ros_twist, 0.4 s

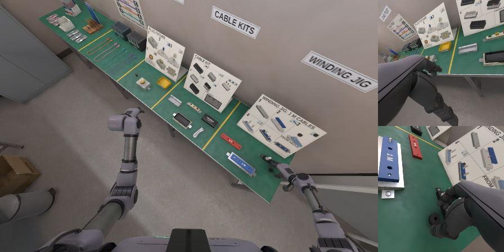R 258 -584 40, 1 0 -100, 98 17 1, 47, tips 15 16 124, 23 78 126, 5 78 125, -11 40 66, -27 37 60. L 537 315 236, 0 0 -100, -100 0 0, 96, tips 15 12 123, 26 -105 124, 5 -106 125, -16 -106 122, -40 -102 103. Base. Camera 216 1 968, 36 1 -93, 2 -100 0

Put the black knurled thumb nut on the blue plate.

right_twist: {linear: {x: 0.000, y: -0.001, z: -0.045}, angular: {x: 0.00, y: 0.00, z: 0.00}}
right_gripper: {position: 0.032}
right_thumb: {thumb_x: 0.000, thumb_y: 0.010, thumb_z: 0.000}
right_index: {index_x: -0.004, index_y: -0.017, index_z: 0.000}
right_middle: {middle_x: 0.000, middle_y: -0.014, middle_z: 0.000}
right_ring: {ring_x: 0.000, ring_y: 0.000, ring_z: 0.000}
right_little: {little_x: 0.000, little_y: 0.000, little_z: 0.000}
left_twist: {linear: {x: 0.000, y: 0.000, z: 0.000}, angular: {x: 0.00, y: 0.00, z: 0.00}}
left_gripper: {position: 0.096}
left_thumb: {thumb_x: 0.000, thumb_y: 0.000, thumb_z: 0.000}
left_index: {index_x: 0.000, index_y: 0.000, index_z: 0.000}
left_middle: {middle_x: 0.000, middle_y: 0.000, middle_z: 0.000}
left_ring: {ring_x: 0.000, ring_y: 0.000, ring_z: 0.000}
left_little: {little_x: 0.000, little_y: 0.000, little_z: 0.000}
cmd_vel: {linear: {x: 0.000, y: 0.000}, angular: {z: 0.000}}
